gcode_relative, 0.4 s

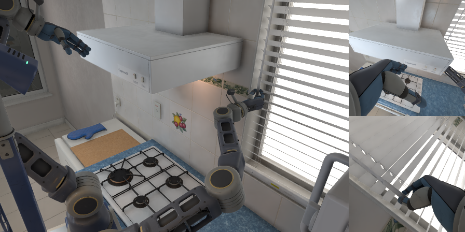R 938 100 649, 74 62 26, 64 -77 0, 0, tips 13 30 104, 13 49 106, 5 37 55, -9 35 48. L 285 260 859, 48 -59 -65, -67 -73 17, 81, tips 13 10 103, 18 -89 104, 3 -89 105, -11 -90 102. Camera 151 -556 1041, 45 76 -47, 86 -50 1

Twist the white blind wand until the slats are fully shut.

T1 G91 G1 X-0.3 Y1.7 Z-0.3 A-0.1 B0.1 C-24.5 S0.0
T1 M100 (thumb) 0.3 -0.9 0.5
T1 M100 (middle) 0.0 1.1 -1.5
T1 M100 (ring) 0.0 1.0 -1.2
T2 G91 G1 X-0.1 Y0.1 Z0.0
